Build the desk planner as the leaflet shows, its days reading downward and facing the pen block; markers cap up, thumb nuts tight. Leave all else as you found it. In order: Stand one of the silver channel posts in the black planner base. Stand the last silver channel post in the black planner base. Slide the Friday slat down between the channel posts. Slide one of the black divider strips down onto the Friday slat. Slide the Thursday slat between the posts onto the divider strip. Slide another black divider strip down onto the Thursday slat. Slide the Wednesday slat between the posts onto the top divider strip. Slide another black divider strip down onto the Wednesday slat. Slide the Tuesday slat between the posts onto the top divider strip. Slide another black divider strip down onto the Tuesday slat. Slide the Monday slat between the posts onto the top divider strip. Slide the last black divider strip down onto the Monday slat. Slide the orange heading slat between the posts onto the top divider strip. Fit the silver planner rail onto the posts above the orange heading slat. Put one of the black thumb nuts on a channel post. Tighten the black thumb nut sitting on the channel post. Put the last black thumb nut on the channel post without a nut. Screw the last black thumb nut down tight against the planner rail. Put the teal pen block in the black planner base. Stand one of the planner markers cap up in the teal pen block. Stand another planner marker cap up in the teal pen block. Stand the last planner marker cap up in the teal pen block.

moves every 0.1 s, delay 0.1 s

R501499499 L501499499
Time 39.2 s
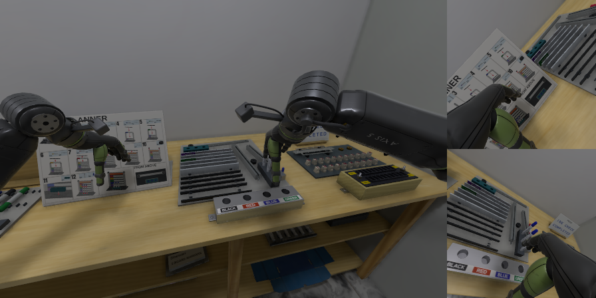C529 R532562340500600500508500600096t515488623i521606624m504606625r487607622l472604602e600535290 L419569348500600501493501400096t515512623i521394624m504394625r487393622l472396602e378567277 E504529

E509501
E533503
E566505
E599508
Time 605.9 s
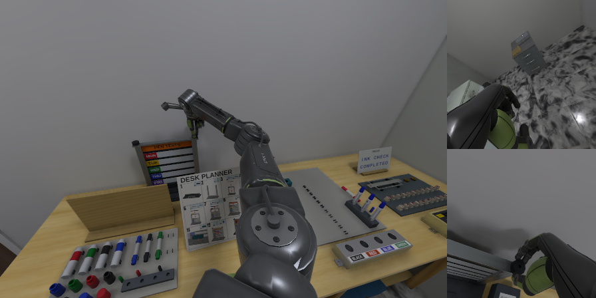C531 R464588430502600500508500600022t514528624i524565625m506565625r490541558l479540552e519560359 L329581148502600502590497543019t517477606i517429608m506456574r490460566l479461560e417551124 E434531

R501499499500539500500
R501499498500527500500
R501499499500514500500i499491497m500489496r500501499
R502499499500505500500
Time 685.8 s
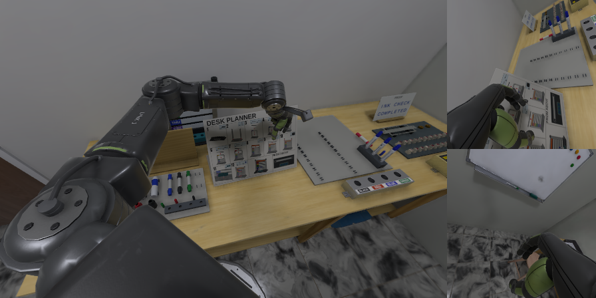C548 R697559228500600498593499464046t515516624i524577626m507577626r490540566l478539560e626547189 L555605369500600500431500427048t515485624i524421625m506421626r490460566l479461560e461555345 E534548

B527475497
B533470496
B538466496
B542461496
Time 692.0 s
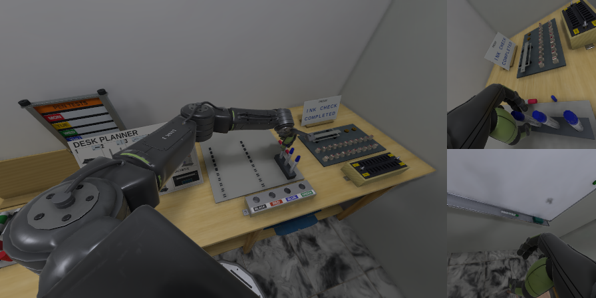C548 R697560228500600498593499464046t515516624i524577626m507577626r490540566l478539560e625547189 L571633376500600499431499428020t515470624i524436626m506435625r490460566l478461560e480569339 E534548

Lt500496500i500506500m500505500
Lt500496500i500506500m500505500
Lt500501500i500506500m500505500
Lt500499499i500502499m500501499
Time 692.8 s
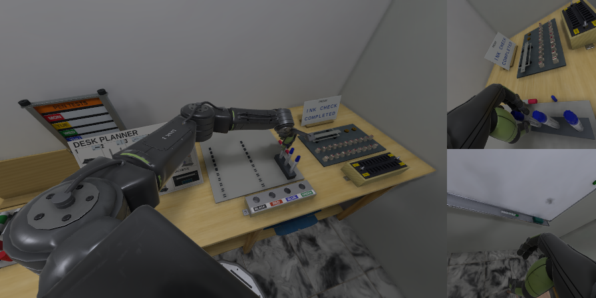C548 R697560228500600498593499464046t515516624i524577626m507577626r490540566l478539560e625547189 L571633376500600499431499428008t515466624i524444625m506442625r490460565l479461559e480569339 E534548

Lt501487496i498508497r500500497l500500498
Lr500500497l500500498
Lr500500497l500500498
hold
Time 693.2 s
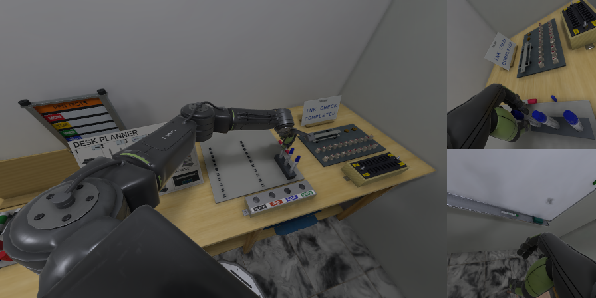C548 R697560228500600498593499464046t515516624i524577626m507577626r490540566l478539560e625547189 L571633376500600499431499428007t515465624i524444626m506442625r490460561l479460555e480569339 E534548

L499496500r500499497l500499498
L499491500
L499483500
L498474499r499499498l500499498
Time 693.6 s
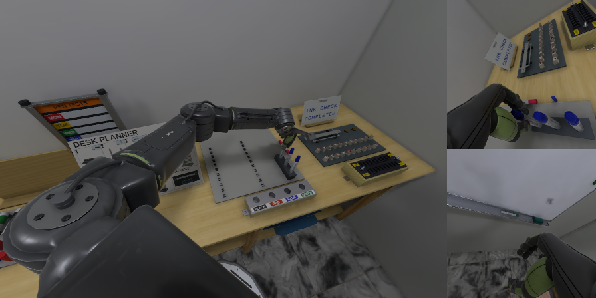C548 R697560228500600498593499464046t515516624i524577626m507577626r490540566l478539560e625547189 L571632376500600499431499428007t515465624i524444625m506442625r490459558l479460553e480569339 E534548

L492469501501499500500
L481466506502497499500e481482508
L466471513503495498500r500498499e468483510
L453480518504493498500
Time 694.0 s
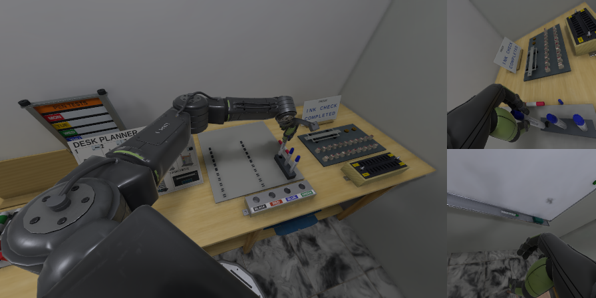C548 R697560227500600498593499464046t515516624i524577626m507577626r490540566l478539560e625547189 L567619378501600501432501427007t515465624i524444625m506442625r490459556l478459551e475562342 E534548

L446486520504492498500
L445488520504491497500
L445489521505491497500
L446489520505491497500e455495496
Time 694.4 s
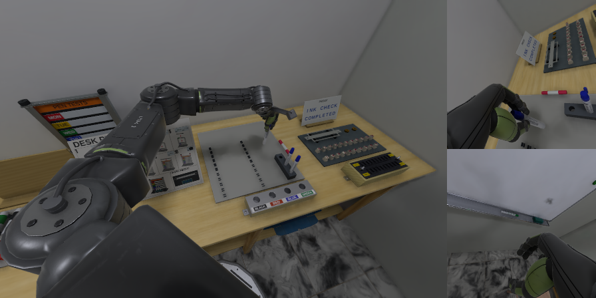C548 R697560228500600498593499464046t515516624i524577626m507577626r490540566l478539560e625547189 L546612386504600508442509419007t515465624i524444625m506442625r490457556l478459551e455559344 E534548

L445489521504491498500e458492494
L445488521504492498500
L444488521505492497500
L444489520505491497500
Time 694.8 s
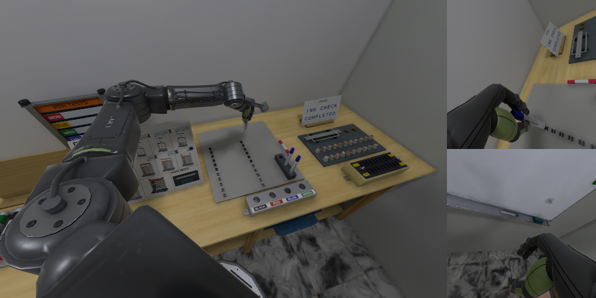C548 R697560227500600498593499464046t515516624i524577626m507577626r490540566l478539560e625547189 L523607396506599516453517413007t515465624i524444625m506442625r490457556l478459551e435557341 E534548

L445489520505491498500
L445489521505491498500
L449489519505492497500
L455490517504493498500e477493487
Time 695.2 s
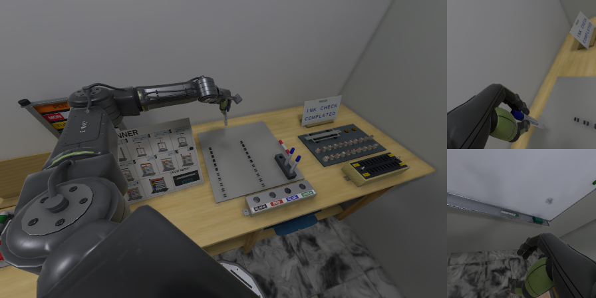C548 R697560228500600498593499464046t515516624i524577626m507577626r490540566l478539560e626547189 L499603406508597524466525409007t515465624i524444625m506442625r490457556l478459551e419556335 E534548

L465492513503494499500e484493490
L475494509502496499500e490498493
L485497505501498499500
L493498502501499500500
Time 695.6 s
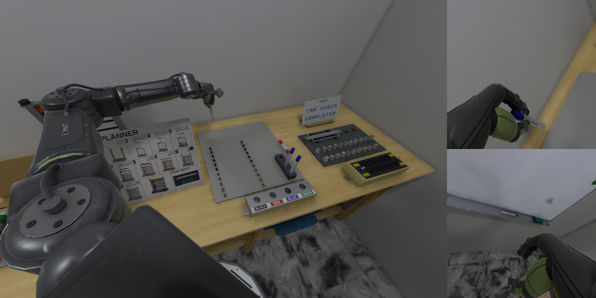C548 R697560228500600498593499464046t515516624i524577626m507577626r490540566l478539560e626547189 L484599412508595529475530408007t515465624i524444625m506442625r490457556l478459551e411555330 E534548

L498499500
hold
hold
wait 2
L501499499
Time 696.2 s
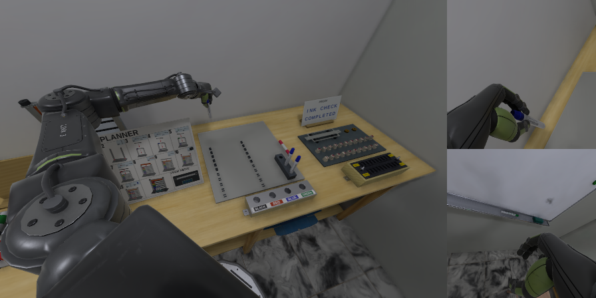C548 R697560228500600498593499464046t515516624i524577626m507577626r490540566l478539560e626547189 L482599413507595530475531408007t515465624i524444625m506442625r490457556l478459551e410555329 E534548

hold
hold
hold
B499502500
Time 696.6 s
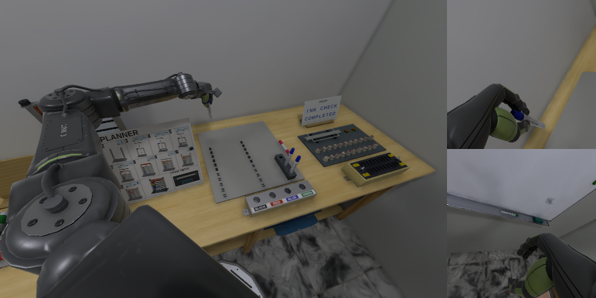C548 R697560228500600498593499464046t515516624i524577626m507577626r490540566l478539560e626547189 L482599413507595530475531408007t515465624i524444625m506442625r490457556l478459551e410555329 E534548

L499499499500500499500 B494506501
B487512503
B480519505
B475525506
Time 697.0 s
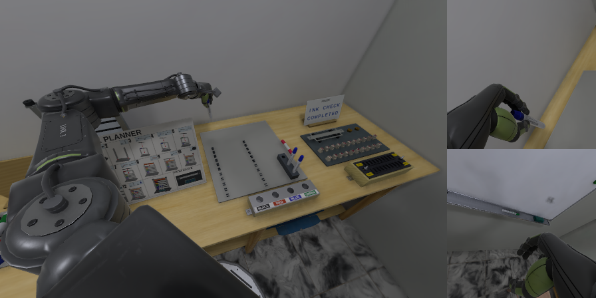C548 R696561227499600498593500464046t515516624i524577626m507577626r490540566l478539560e625547188 L481599412508595530475531408007t515465624i524444625m506442625r490457556l478459551e410555329 E534548

Lt503487495 B469531508
B464536509
B460540510
B457543510
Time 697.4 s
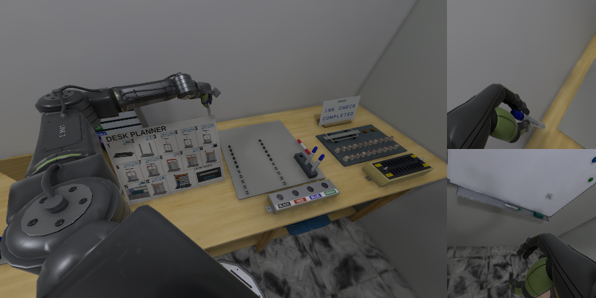C548 R696560227500600498593499464046t515516624i524577626m507577626r490540566l478539560e628547189 L482599412508595530476531408007t515465624i524444625m506442625r490457556l478459551e413555330 E534548

B454545511
B451547512
B450548512
L498499499 B451548512
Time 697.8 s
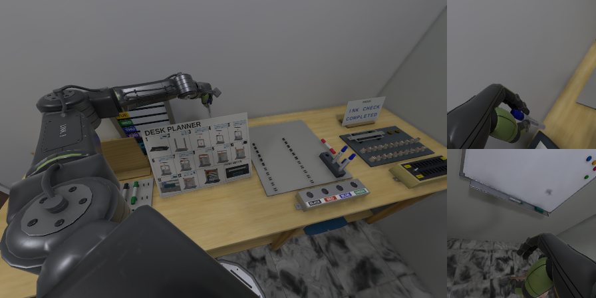C548 R697560227500600498593499464046t515516624i524577626m507577626r490540566l478539560e629547189 L482599412508595530476531408007t515465624i524444625m506442625r490457556l478459551e414555330 E534548

B453547512
Lt501487496 B454545512
B457543511
B461539509
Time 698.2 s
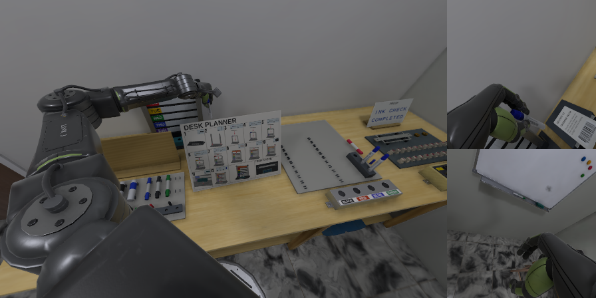C548 R697560228500600498593499464046t515516624i524577626m507577626r490540566l478539560e629547189 L483600412508595530476531408007t515465624i524444625m506442625r490457556l478459551e415555330 E534548

B465535508
B470529507
B476524506
B481518505
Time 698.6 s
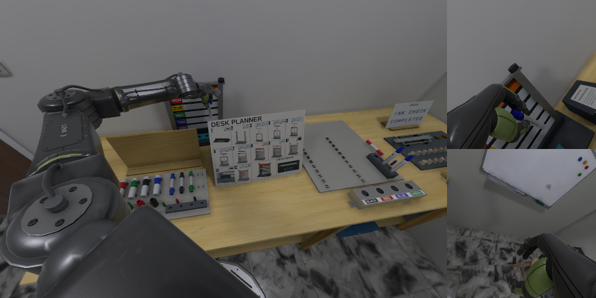C548 R698559228500600498593499464046t515516624i524577626m507577626r490540566l478539560e629547190 L483600413509595530476531408007t515465624i524444625m506442625r490457556l478459551e414555330 E534548

B488512503
hold
hold
hold
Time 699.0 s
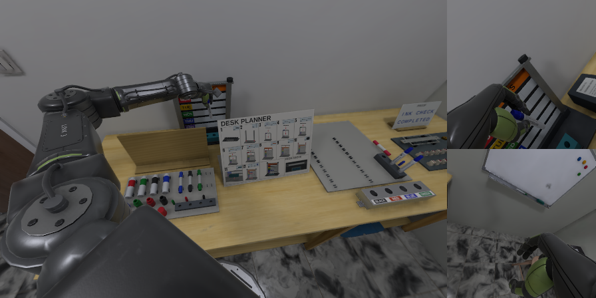C548 R698559228500600498593499464046t515516624i524577626m507577626r490540566l478539560e627547190 L483599413509595530476531408007t515465624i524444625m506442625r490457556l478459551e412555330 E534548

hold
hold
hold
hold
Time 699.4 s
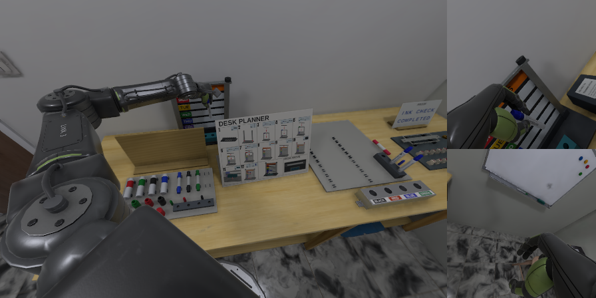C548 R697560228500600498593499464046t515516624i524577626m507577626r490540566l478539560e625547189 L482599412508595530476531408007t515465624i524444625m506442625r490457556l478459551e410555329 E534548

hold
hold
hold
L500505498
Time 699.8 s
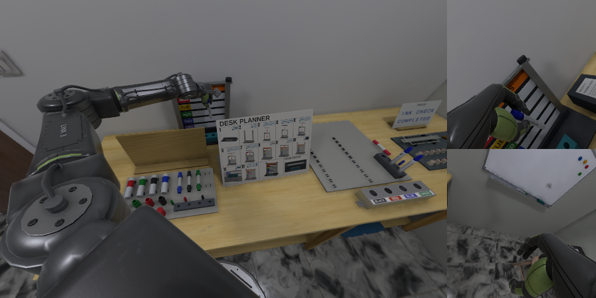C548 R697560228500600498593499464046t515516624i524577626m507577626r490540566l478539560e626547189 L482599412508595530476531408007t515465624i524444625m506442625r490457556l478459551e410555329 E534548

L500512496
L502521494
L503527492500499500500
L504530491
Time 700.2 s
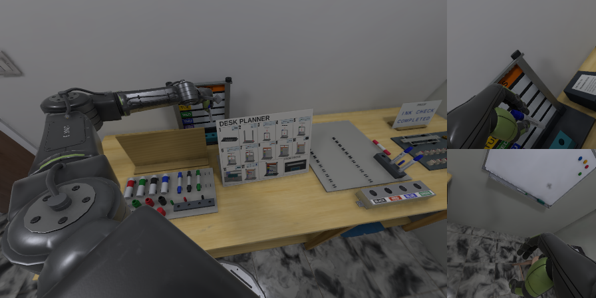C548 R697560228500600498593499464046t515516624i524577626m507577626r490540566l478539560e626547189 L483607411508595530476531408007t515465624i524444625m506442625r490457556l478459551e411556329 E534548

L504530492
L502523494
L501515495
L500507497
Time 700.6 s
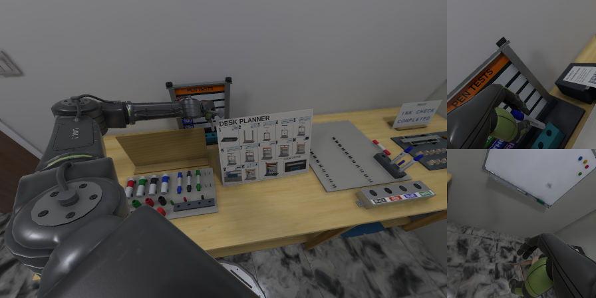C548 R697560228500600498593499464046t515516624i524577626m507577626r490540566l478539560e626547189 L485618408508595530476531408007t515465624i524444625m506442625r490457556l478459551e412560330 E534548

hold
hold
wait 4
L498499500
hold
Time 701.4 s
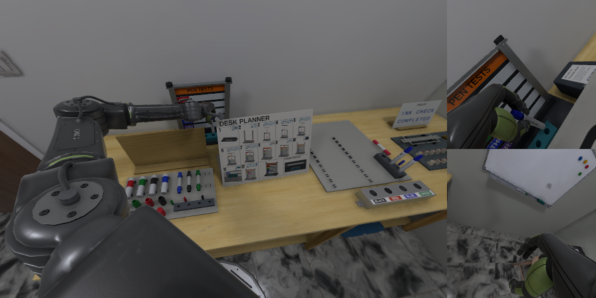C548 R697560228500600498593499464046t515516624i524577626m507577626r490540566l478539560e626547189 L485620408508595530476531408007t515465624i524444625m506442625r490457556l478459551e412561330 E534548

hold
hold
L498503498500500499500
L497508498501501498500
L497509498
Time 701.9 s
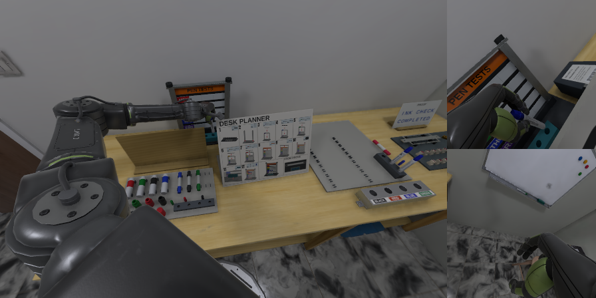C548 R697560228500600498593499464046t515516624i524577626m507577626r490540566l478539560e626547189 L485620408508595530476531408007t515465624i524444625m506442625r490457556l478459551e412561330 E534548

L497508498
L498506498500500499500
L499504498
L499502497
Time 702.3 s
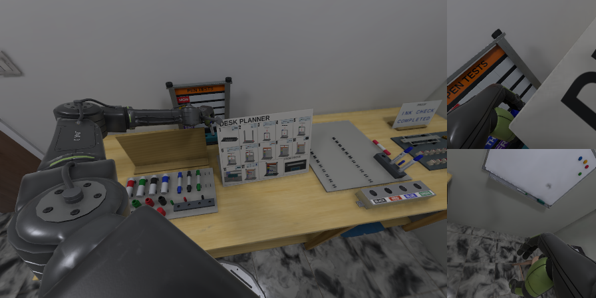C548 R697560228500600498593499464046t515516624i524577626m507577626r490540566l478539560e626547189 L484624407510595531476532408007t515465624i524444625m506442625r490457556l478459551e412562329 E534548

L499500496
L498499498499500501500
L499499501496500501500
L501499504494500501500
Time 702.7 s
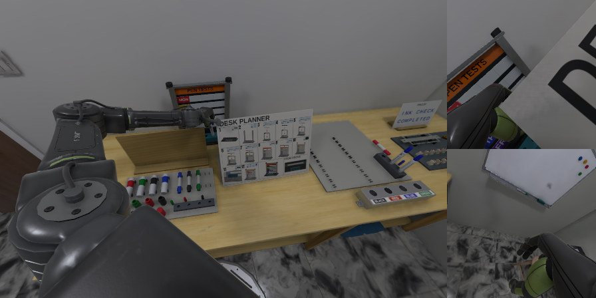C548 R697560228500600498593499464046t515516624i524577626m507577626r490540566l478539560e626547189 L484625406510595530476532408007t515465624i524444625m506442625r490457556l478459551e411563329 E534548

L501499507493500502500
L501498508492500502500
L502499507492500502500e513494509
L501499507492500502500
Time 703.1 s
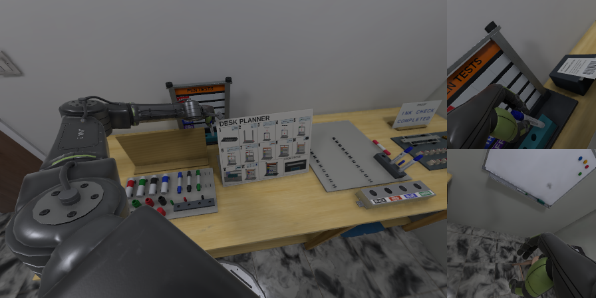C548 R697560228500600498593499464046t515516624i524577626m507577626r490540566l478539560e626547189 L484625409508598520475521405007t515465624i524444625m506442625r490457556l478459551e415562331 E534548

L501499508492500502500
L501500507493500502500
L502501507493500502500
L501502507494500502500
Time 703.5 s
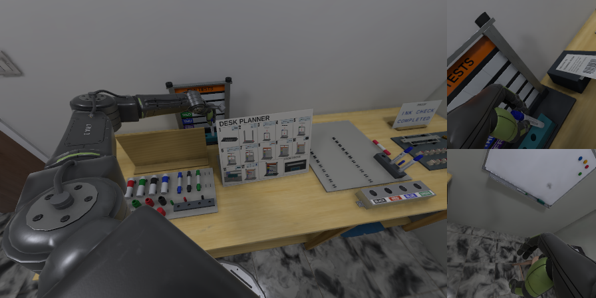C548 R697560228500600498593499464046t515516624i524577626m507577626r490540566l478539560e626547189 L485625412505600508475509404007t515465624i524444625m506442625r490457556l478459551e420560335 E534548

L501502506495500501500
hold
hold
L499499499
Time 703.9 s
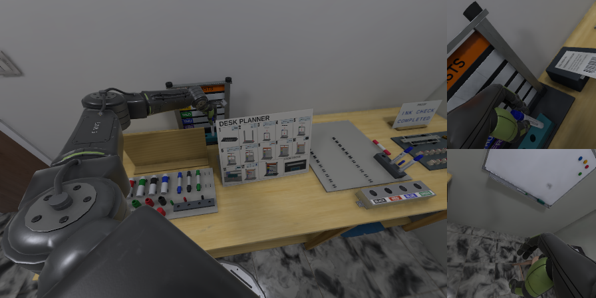C548 R697560227500600498593499464046t515516624i524577626m507577626r490540566l478539560e626547189 L486626414503600501475502403007t515465624i524444625m506442625r490457556l478459551e425560337 E534548

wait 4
L500499499
hold
hold
hold
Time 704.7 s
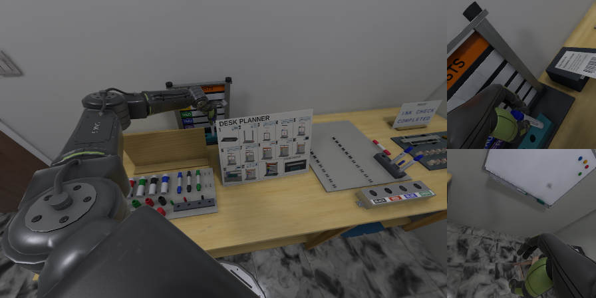C548 R697560228500600498593499464046t515516624i524577626m507577626r490540566l478539560e626547189 L486627414503600501475502403007t515465624i524444625m506442625r490457556l478459551e425560337 E534548

L499505500
L499511500500501500500
L499511500
L498508499
